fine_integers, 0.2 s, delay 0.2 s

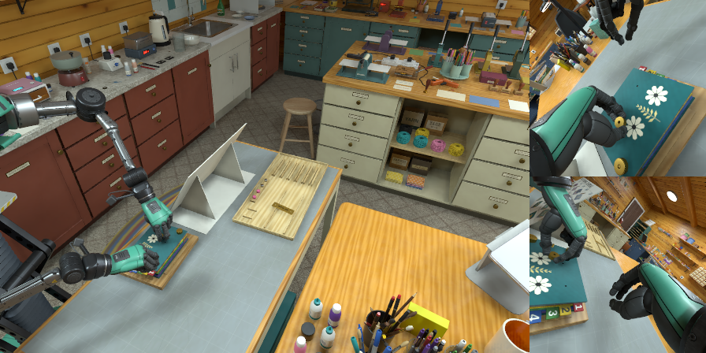R 551 10 133, 32 27 -91, 66 62 42, 3, tips 15 38 124, 23 56 126, 6 56 126, -10 40 66, -21 39 60. L 502 177 78, 2 1 -100, -82 58 -1, 12, tips 15 -31 124, 24 -57 126, 6 -60 125, -10 -43 56, -22 -42 51. Base. Camera 988 -568 977, -12 78 -61, 99 17 1
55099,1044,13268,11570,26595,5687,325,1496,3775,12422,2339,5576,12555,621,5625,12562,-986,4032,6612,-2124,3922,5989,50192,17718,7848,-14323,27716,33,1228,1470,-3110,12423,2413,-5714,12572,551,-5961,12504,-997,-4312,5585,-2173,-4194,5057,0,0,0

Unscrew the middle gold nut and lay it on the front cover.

55132,1048,13246,11572,26598,5680,321,1487,3705,12466,2339,5506,12547,619,5549,12552,-996,4058,6570,-2131,3934,5954,50166,17855,8879,-14398,27809,60,1767,1446,-2800,12461,2445,-6051,12588,551,-6265,12536,-1037,-4269,5591,-2134,-4195,5052,-5,5,-2
